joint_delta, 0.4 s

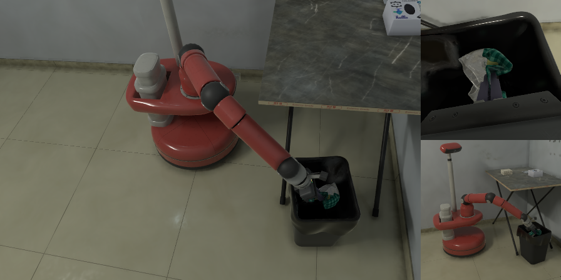R joints 64 70 35 67 -7 26 118, 633 -458 305, 58 1 -82, 16 -98 10, 2. Torso joints 124. Camera 496 -1104 1487, -22 57 -79, 97 21 -12

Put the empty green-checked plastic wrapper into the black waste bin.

R503501505499499500493540
